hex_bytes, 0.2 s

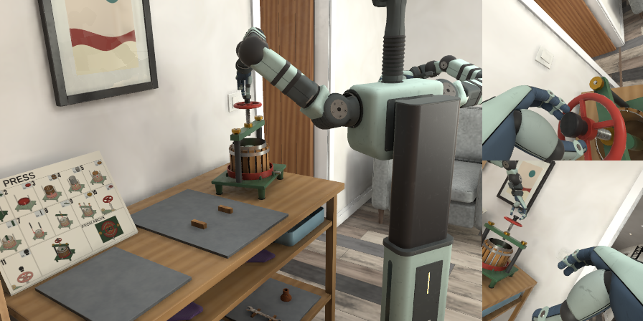R 604 291 1844, -64 75 -19, -75 -56 34, 60, tips 13 3 105, 20 76 105, 5 76 105, -8 34 55. L 9 267 1693, 0 100 -1, 16 -1 -99, 40, tips 12 -13 104, 20 -66 105, 5 -66 105, -9 -34 54. Base. Camera 643, -1 30 95, 100 5 0

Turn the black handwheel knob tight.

8008008008008008003F88008008008008008008008008008008008007F98097FF80B8042B97ED800800800800800800800800800800800800800800800
